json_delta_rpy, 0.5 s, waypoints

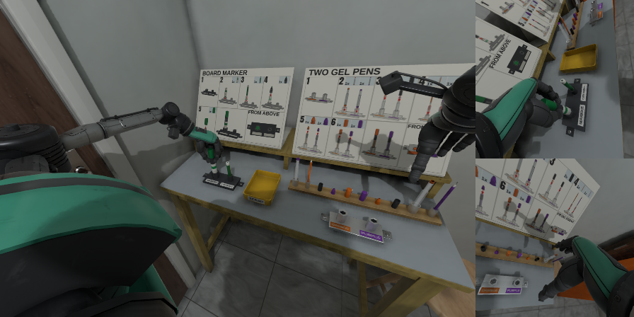R 595 32 227, 0 0 -100, 100 0 0, 96, tips 15 -12 123, 21 106 124, 4 106 125, -13 107 122, -28 104 102. L 420 563 100, 0 0 -100, -84 54 0, 10, tips 17 -35 124, 24 -58 125, 6 -62 126, -10 -41 57, -22 -41 51. Base. Camera 128 65 492, 53 62 -58, 71 -70 -10

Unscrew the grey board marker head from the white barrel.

{"right": {"position": {"x": 0.5, "y": 0.3, "z": 0.1}, "rotation": {"roll": 0.0, "pitch": -0.1, "yaw": 0.0}}, "left": {"position": {"x": 0.8, "y": -0.9, "z": -0.2}, "rotation": {"roll": -0.5, "pitch": -0.3, "yaw": 46.9}, "grip": 0.00, "thumb": {"thumb_x": 1.3, "thumb_y": -23.8, "thumb_z": -9.9}, "index": {"index_x": -2.0, "index_y": 11.0, "index_z": -4.0}, "middle": {"middle_x": 0.0, "middle_y": 15.0, "middle_z": -7.0}, "ring": {"ring_x": 0.0, "ring_y": -2.0, "ring_z": -1.0}, "little": {"little_x": 0.4, "little_y": 0.1, "little_z": -0.1}}, "base": {"forward": -0.1, "left": 0.0, "turn_left": 0.0}}
